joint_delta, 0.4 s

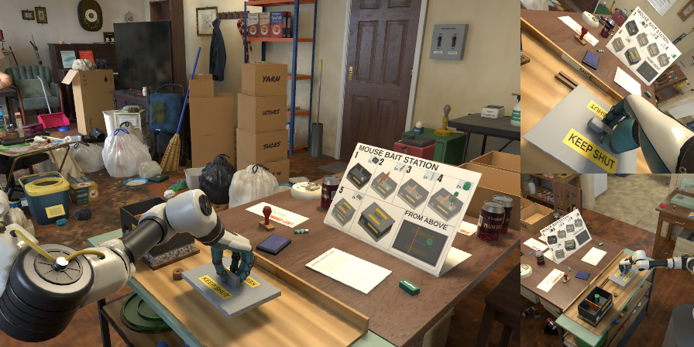R joints -5 58 99 32 -58 44, 438 -543 85, 0 0 -100, 88 -47 0, 10, tips 15 33 125, 21 58 126, 4 58 125, -13 57 122, -27 53 109. Torso joints 329. Base. Camera -301 -876 600, 89 32 -32, 34 -94 1

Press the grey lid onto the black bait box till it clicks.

R643398582442287461490t500511497i500492497m500498499r500499499l499501500 B500500500
